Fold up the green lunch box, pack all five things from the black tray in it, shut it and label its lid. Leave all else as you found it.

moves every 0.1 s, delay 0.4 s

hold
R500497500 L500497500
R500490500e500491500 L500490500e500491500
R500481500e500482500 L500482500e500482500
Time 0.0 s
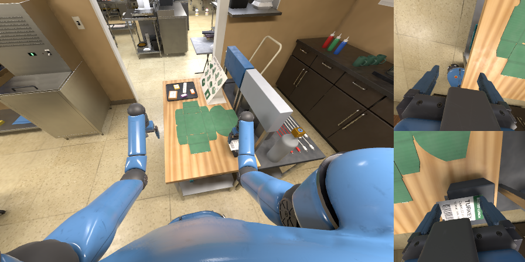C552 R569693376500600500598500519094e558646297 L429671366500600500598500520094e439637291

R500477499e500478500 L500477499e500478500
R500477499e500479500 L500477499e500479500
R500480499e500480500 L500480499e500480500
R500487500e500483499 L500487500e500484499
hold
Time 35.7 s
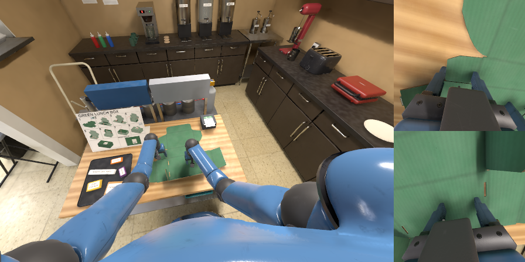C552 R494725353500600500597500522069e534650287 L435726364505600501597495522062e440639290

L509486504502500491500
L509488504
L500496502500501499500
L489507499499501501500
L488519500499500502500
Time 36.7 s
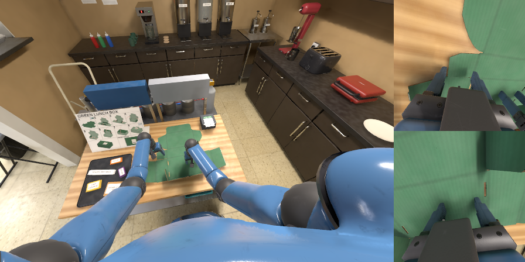C552 R493725353500600500597500522069e533649287 L432721363515599503596484521060e437641286

L509498504
L507493504500500498500
L508485504501500495500
L511479505502500492500
L519476506
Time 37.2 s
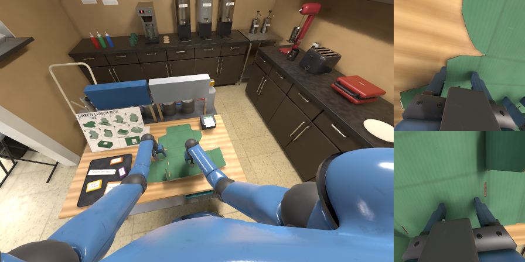C552 R493725353500600500598500522069e533649287 L434725363513599503597487521062e438640288

L527477508
L534485510
L537493510
L538501510
L536508510
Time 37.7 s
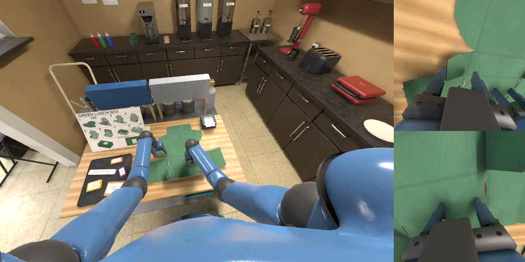C552 R493725353500600501598500522069e534649287 L439715365518598505596481522061e439642285

L532517510
L526525508
L517527506500500499500
L509522504500501499534
L503502503500507499500
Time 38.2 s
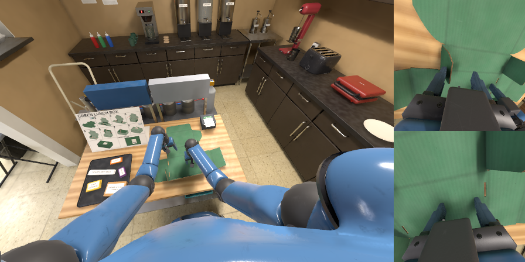C552 R493725353500600500598500522069e533649287 L458712369519598505596481521060e446640288

L500483502500514499500
L499475502500518500500
L499474502499518500500
L498474503499518500500
L496476502499518500500
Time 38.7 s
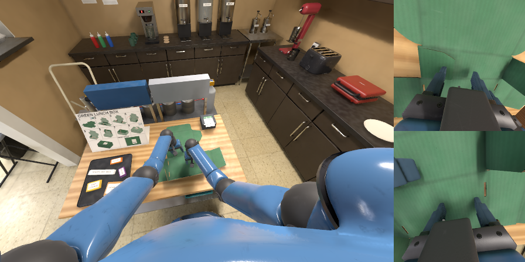C552 R493725353500600500598500522069e533649287 L466720370520598504596480517068e450635294

L493484501500518500500
L491492501500518500500
L490496501500518501500
L488498501501518501500
L487500501501518501500
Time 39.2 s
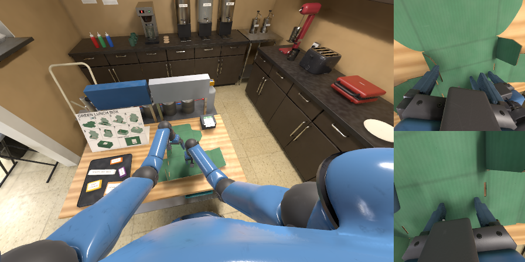C552 R493725353500600500598500522069e533649287 L466706370520598497597480484094e449635294

L487501500501518502500
L486500501501518502500
L486501501501518501500
L486501500501518501500
L487501500500518501500
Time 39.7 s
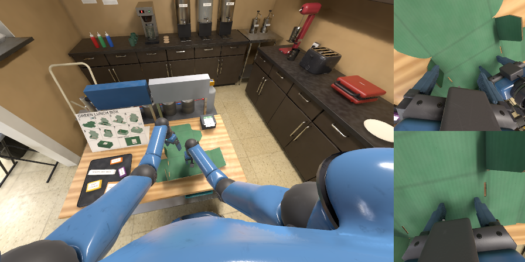C552 R493725353500600500598500522069e533649287 L460702370517598492585482451094e448634296

L487500500500518501500
L486500501501518502500
L486501500501518502500
L487501500501518501500
L488502501501518501500
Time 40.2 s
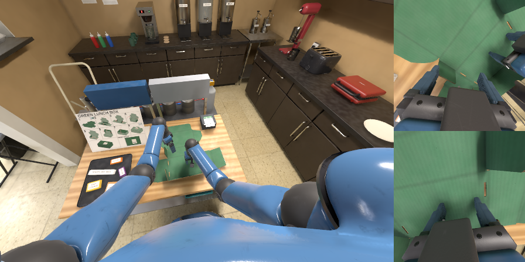C552 R493725353500600500598500522069e533649287 L453702369511599489563485424094e446634296

L488504501501517501500
L490512501501512501500
L493521501500507501500
L496526502
L498524503
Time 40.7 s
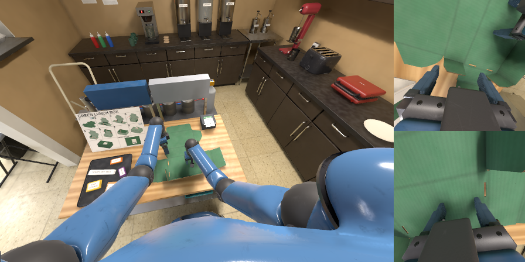C552 R493725353500600500598500522069e533649287 L446701368505599489534488407094e445634295

L499515502
hold
L500502502
hold
hold
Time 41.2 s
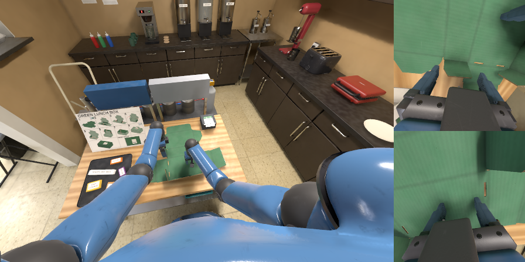C552 R493725353500600500598500522069e533649287 L443711367502599489522489403094e444633297

L500502499
L501502496
L501502496
L501500496
L502495490
